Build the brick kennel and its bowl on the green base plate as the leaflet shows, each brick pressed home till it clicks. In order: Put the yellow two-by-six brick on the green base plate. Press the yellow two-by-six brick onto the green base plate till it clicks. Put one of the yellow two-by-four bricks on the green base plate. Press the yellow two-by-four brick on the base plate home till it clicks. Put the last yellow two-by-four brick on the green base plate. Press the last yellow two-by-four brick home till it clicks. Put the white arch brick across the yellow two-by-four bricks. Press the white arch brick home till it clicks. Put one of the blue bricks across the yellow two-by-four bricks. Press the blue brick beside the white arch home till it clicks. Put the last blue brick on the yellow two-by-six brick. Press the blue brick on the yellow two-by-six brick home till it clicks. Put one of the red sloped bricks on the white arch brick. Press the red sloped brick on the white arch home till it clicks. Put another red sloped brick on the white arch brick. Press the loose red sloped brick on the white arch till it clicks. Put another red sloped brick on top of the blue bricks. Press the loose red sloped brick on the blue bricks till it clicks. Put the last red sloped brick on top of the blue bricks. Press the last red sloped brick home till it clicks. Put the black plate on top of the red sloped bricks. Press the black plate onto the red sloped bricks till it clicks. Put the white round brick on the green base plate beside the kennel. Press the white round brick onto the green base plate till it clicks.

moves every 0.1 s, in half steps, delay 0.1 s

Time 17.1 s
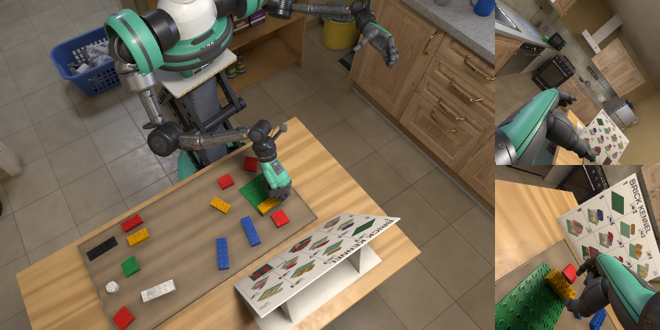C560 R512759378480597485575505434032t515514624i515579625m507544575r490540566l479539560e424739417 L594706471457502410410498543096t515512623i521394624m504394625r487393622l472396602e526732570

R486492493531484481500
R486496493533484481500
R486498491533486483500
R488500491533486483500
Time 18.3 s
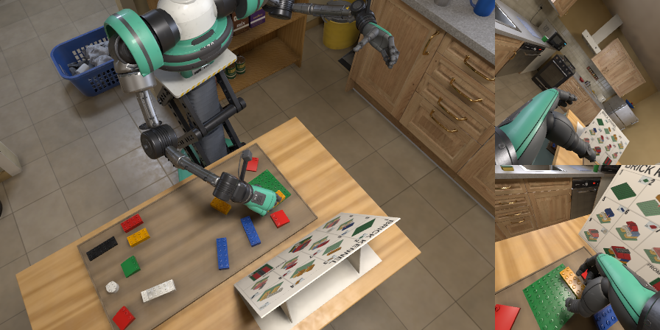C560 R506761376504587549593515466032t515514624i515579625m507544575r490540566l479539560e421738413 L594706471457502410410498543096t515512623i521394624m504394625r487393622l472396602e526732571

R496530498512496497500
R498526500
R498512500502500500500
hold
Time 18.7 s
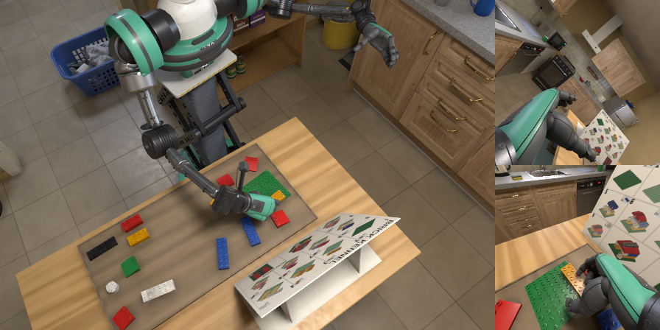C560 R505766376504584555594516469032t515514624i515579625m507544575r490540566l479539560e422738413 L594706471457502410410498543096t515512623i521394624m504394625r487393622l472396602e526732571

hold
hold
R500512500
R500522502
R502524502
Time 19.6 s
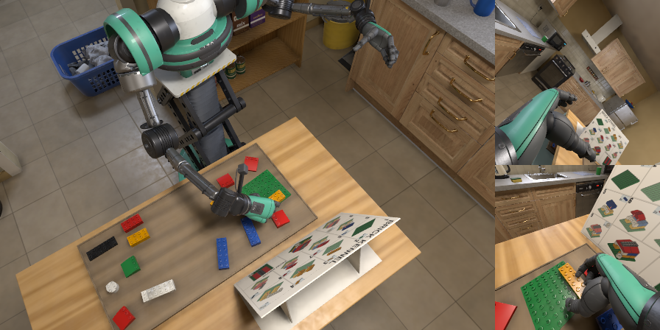C560 R506768375508584554594512468029t515514624i517573624m507544575r490540566l479539560e422738414 L593706472457502410410498543096t515512623i521394624m504394625r487393622l472396602e526732570

R491530532
R493524532i497510502
R495514522i497510502
R497496514
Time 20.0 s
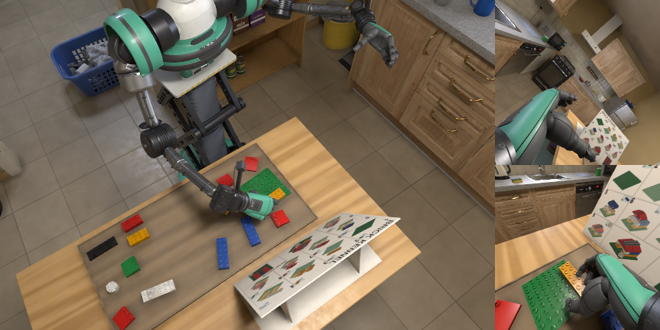C560 R505767378508584554594512467031t515514624i515577625m507544575r490540566l479539560e420740416 L593706472457502410410498543096t515512623i521394624m504394625r487393622l472396602e526732570

R500482510i498509501
R502482506
Ri501499499
Ri502495499
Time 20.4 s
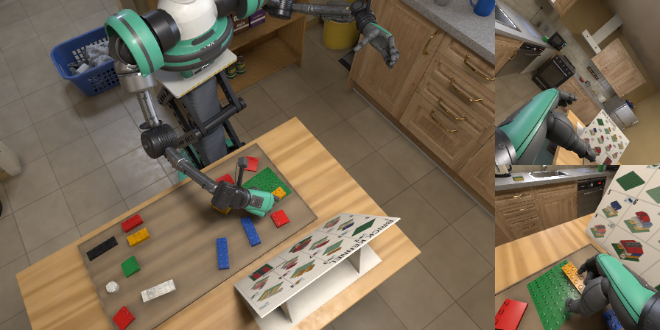C560 R505765379505584555594515468035t515514624i513585626m507544575r490540566l479539560e420739415 L594706471457502410410498543096t515512623i521394624m504394625r487393622l472396602e526732571

Ri502494499
hold
hold
hold
hold
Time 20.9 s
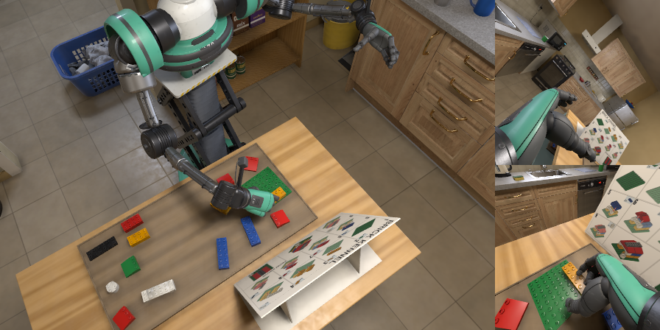C560 R505764379504584555594516469032t515514624i515580625m507544575r490540566l479539560e420739415 L594706471457502410410498543096t515512623i521394624m504394625r487393622l472396602e526732571

R500484500498504500500t500498500i500502500
R502470500498508498500
R506470500496518496500i500501500
R508480500494526494500
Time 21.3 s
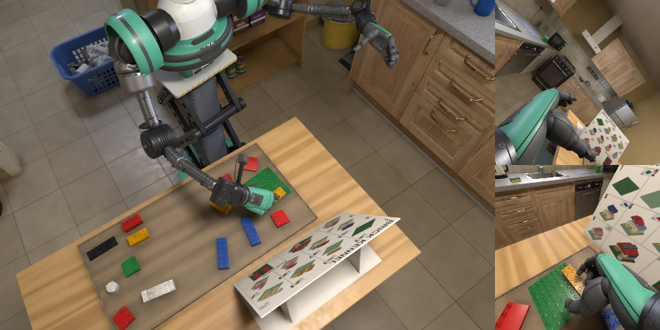C560 R505760379509584553592514462035t515513624i515581625m507544575r490540566l479539560e419740416 L594706471457502410410498543096t515512623i521394624m504394625r487393622l472396602e526732570

R510488502494532494500
R512494503494532494500
R512498503492532494500
R512502503492532494500
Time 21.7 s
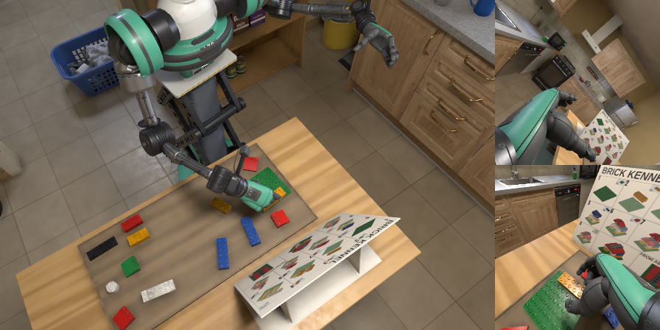C560 R508758379524586545581508442035t515512624i515581625m507544575r490540566l479539560e416745422 L594706471457502410410498543096t515512623i521394624m504394625r487393622l472396602e526732571

R510504502492530496500
R510506502492528496500e485514521
R510510502492524496500e477508513
R508516502494522498500e481508513
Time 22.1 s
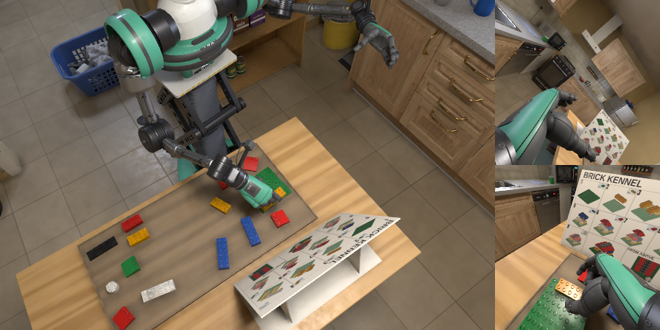C560 R511760379535587534568502426035t515512624i515581625m507544575r490540566l479539560e413748427 L594706471457502410410498543096t515512623i521394624m504394625r487393622l472396602e526732570

R506524500496516498500
R504528500
R502520500
hold
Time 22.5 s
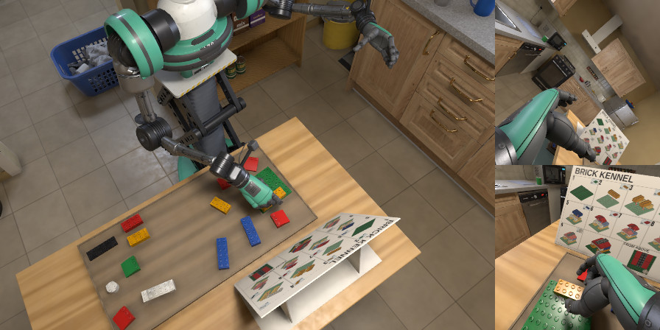C560 R512765379538587530562500422035t515512624i515581625m507544575r490540566l479539560e411749429 L594706471457502410410498543096t515512623i521394624m504394625r487393622l472396602e526732571

hold
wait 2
R494502500500502500500
R490508500
R490516500
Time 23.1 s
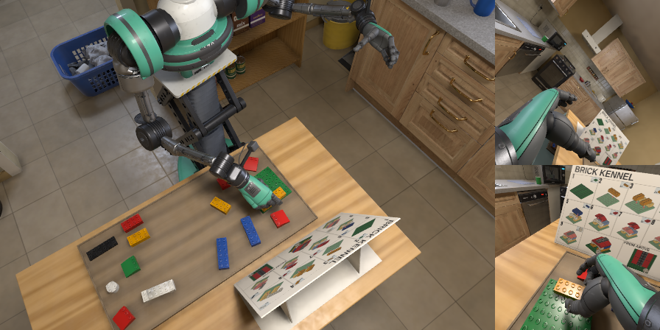C560 R511765379539587530562500421035t515512624i515581625m507544575r490540566l479539560e411749430 L594706471457502410410498543096t515512623i521394624m504394625r487393622l472396602e526732571

R496522500
R498524500500500502500
R500522500
R500518500
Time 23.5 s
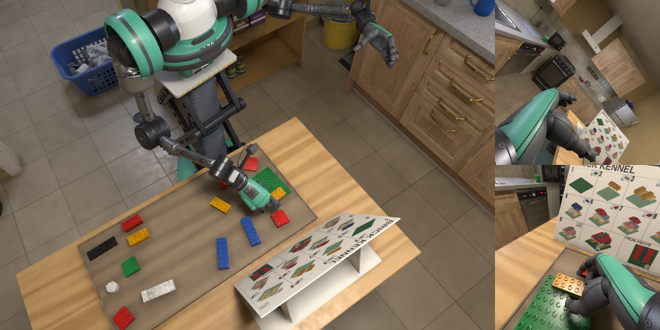C560 R510770379538588530562500421035t515512624i515581625m507544575r490540566l479539560e410750431 L594706471457502410410498543096t515512623i521394624m504394625r487393622l472396602e526732571

R500510500
R500504500
hold
hold
hold
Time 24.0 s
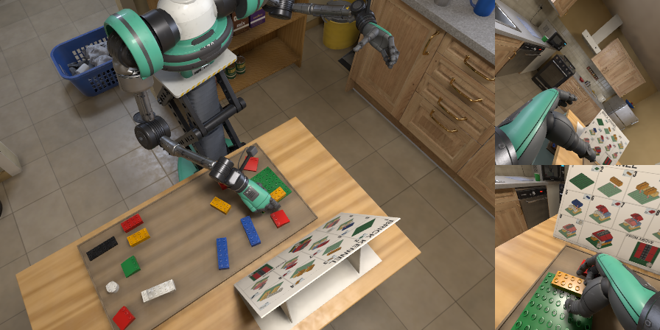C560 R510772379538588530562500421035t515512624i515581625m507544575r490540566l479539560e410750431 L594706471457502410410498543096t515512623i521394624m504394625r487393622l472396602e526732571

Rt500505500i500495500
hold
Rt500505500i500495500
Rt500504500i500496500
Rt500504500i500496500
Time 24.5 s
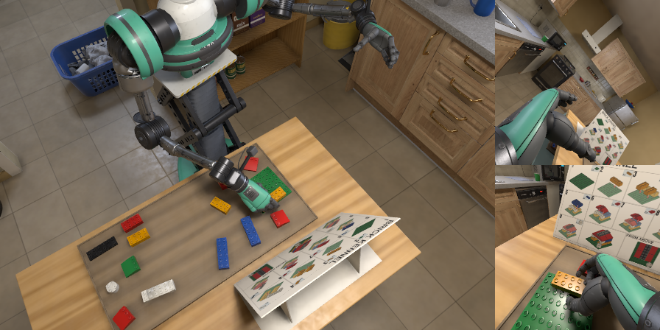C560 R510772379538588530562500421027t515518624i515575625m507544575r490540566l479539560e410750431 L594706471457502410410498543096t515512623i521394624m504394625r487393622l472396602e526732571

Ri500496500
Rt500504500i500496500
Rt500504500i500496500
Rt500504500i500496500
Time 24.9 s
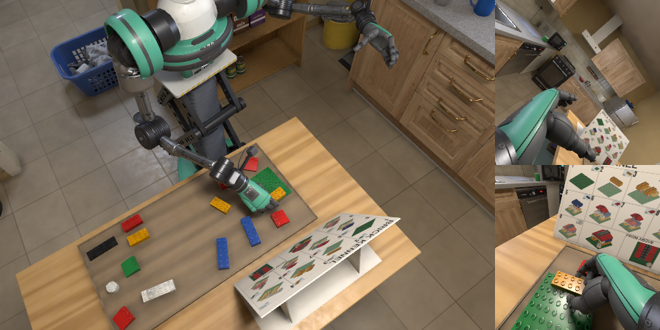C560 R510772379538588530562500421020t515522624i515571625m507543575r490540566l479539560e410750431 L594706471457502410410498543096t515512623i521394624m504394625r487393622l472396602e526732571

Rt500504500i500496500
Rt500504500i500496500
Rt500501500i500499500
Rt500507498i501492498m500500498r500500499l500500499
Rt501515496i502485496m500500497r500500497l500500497
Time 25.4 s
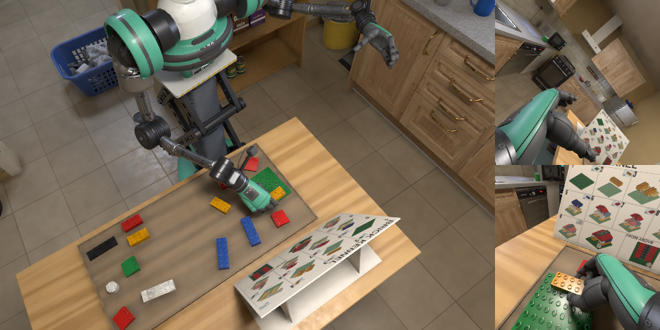C560 R510771379538588530562500421016t515525624i515568625m507543574r490540566l479539560e410750431 L594706471457502410410498543096t515512623i521394624m504394625r487393622l472396602e526732571

Rt502520494i503481494m500500497
Rm500500497r500500497l501500497
R500490502t502519495i503481494m500500497r500500497l501501497
R500474502m500500497
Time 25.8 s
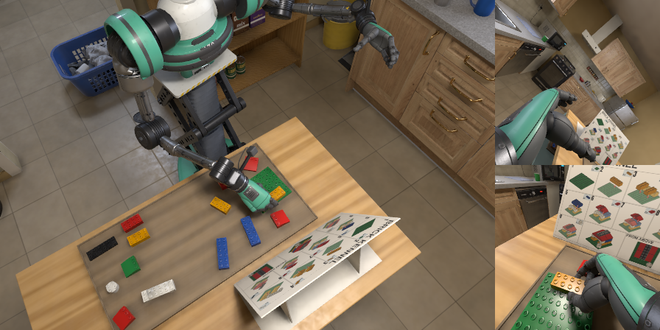C560 R510771379538588530562500421014t515526624i516567625m507544570r490540562l479539556e410750431 L594706471457502410410498543096t515512623i521394624m504394625r487393622l472396602e526732571

R506472504m500500497r500500497l500500498
R514484509m500500497r500501497l500500498
R516502511
R510514506m500500497r500501497l500501498
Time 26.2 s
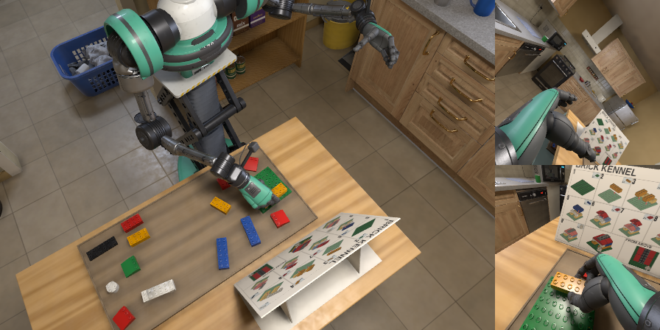C560 R512768380538588530562500421014t515526624i516567625m507544567r490541559l479540553e411750431 L594706471457502410410498543096t515512623i521394624m504394625r487393622l472396602e526732571

R502516502
hold
R498502500m500501498r500501499l500501499
hold
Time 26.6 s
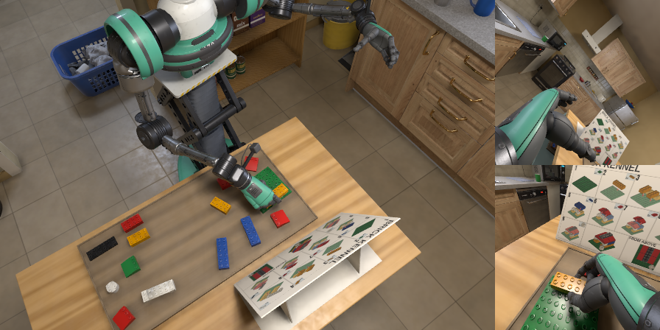C560 R513770380538588530562500421014t515526624i516567625m507544564r490542557l478541551e411750431 L594706471457502410410498543096t515512623i521394624m504394625r487393622l472396602e526732571

hold
Rr499501499
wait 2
R502502498500502500500
R504506498502504500500e496498492
R504508498
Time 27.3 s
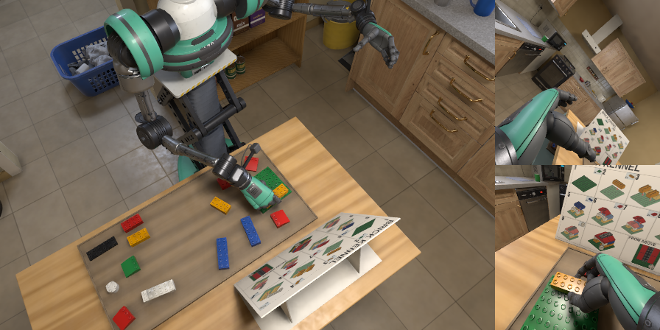C560 R513771380538587530561501420015t515526624i516567625m507545563r490543556l478542551e411750431 L594706471457502410410498543096t515512623i521394624m504394625r487393622l472396602e526732571

R500508498
R500506500
R498506500
hold
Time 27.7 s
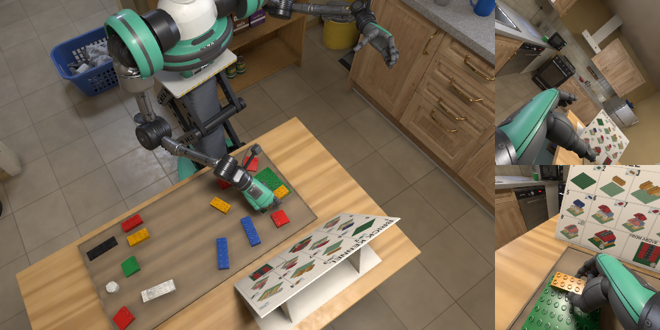C560 R513772380539587530560501420015t515526624i516567625m507545563r490543556l478542551e411750431 L594706471457502410410498543096t515512623i521394624m504394625r487393622l472396602e526732571

hold
R500504500
hold
hold
R498502500
R498500500
hold
hold
R498502500
R498504500
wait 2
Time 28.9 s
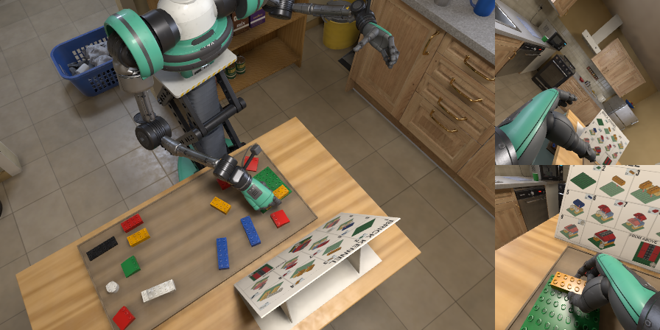C560 R513772380539587530560501420014t516526624i516567625m507545563r490543556l478542551e410750431 L594706471457502410410498543096t515512623i521394624m504394625r487393622l472396602e526732571

hold
Rt503519495i502481494
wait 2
R500502500t501510498i501490498
R502500500t499500500i501500500
Rt500499500i500501500
R500500502500502500500t500499500i500502500
R500498502t500498500i500502500
R500494500t500498500i500502500
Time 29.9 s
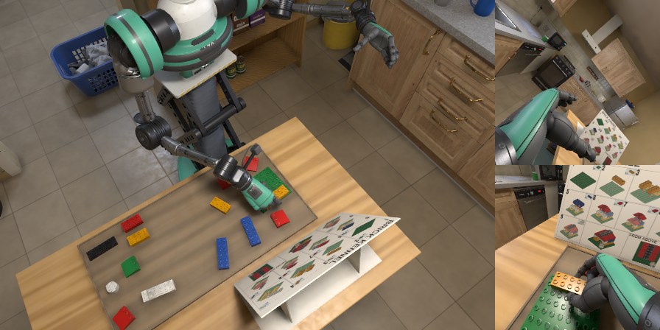C560 R513772380539587530560501420018t516524624i516570625m507545563r490543556l478542551e410750431 L594706471457502410410498543096t515512623i521394624m504394625r487393622l472396602e526732571

R500480500t500495500i500505500m500499504r500500503l500499502
R498464504i499504500m500498507r500499504l501498505
R485468521504500504500i499503500m500498507r500498507l500499504
R472484539508500506500m499500506
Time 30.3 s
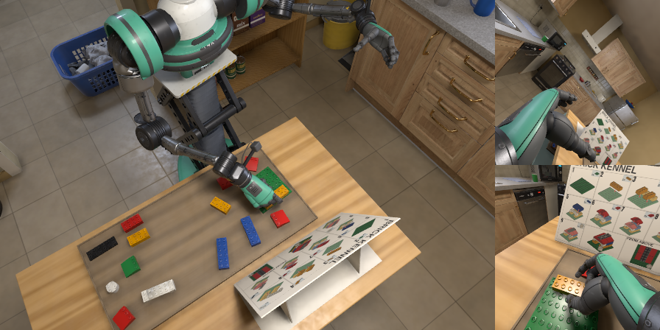C560 R512767382538587530560502420024t516520624i515574625m507543569r490541560l478540555e410750430 L594706471457502410410498543096t515512623i521394624m504394625r487393622l472396602e526732571

R476502533m499501504r500501503l500500502
R489514514m500501503r500500502
R498524500r500500502
R500532498m500500501l501500502
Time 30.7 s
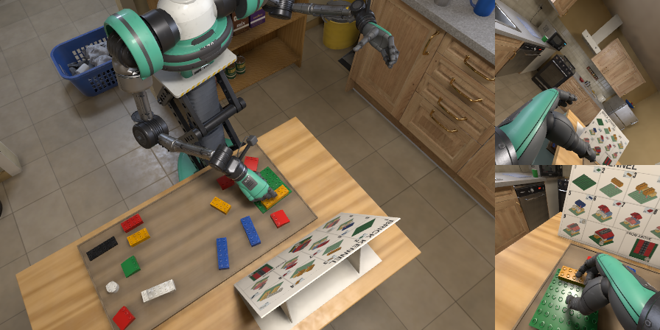C560 R509768386537587532559504420024t516519624i515573625m506543573r490541564l478540557e407751433 L594706472457502410410498543096t515512623i521394624m504394625r487393622l472396602e526732571

R498540500i500502500m500500501r500500502
R496548502i499504501
R498550504i498506501r500499501l500500501
R498548504506498508500t499499500i497508502l500499501
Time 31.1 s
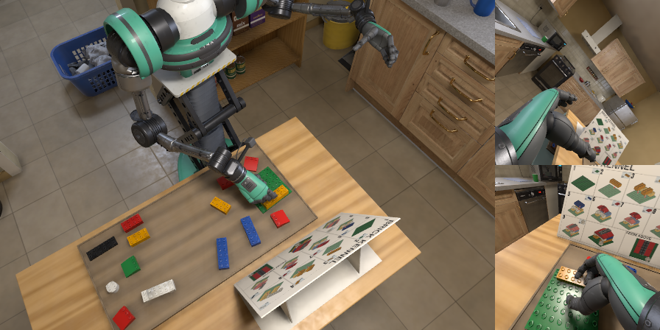C560 R509769385540587530559500419022t516519624i518569623m506543574r490541566l479540559e406751434 L593706472457502410410498543096t515512623i521394624m504394625r487393622l472396602e526732570

Ri497510503
R498544504i496512503
R498530506i495513503
R498512506i495515503
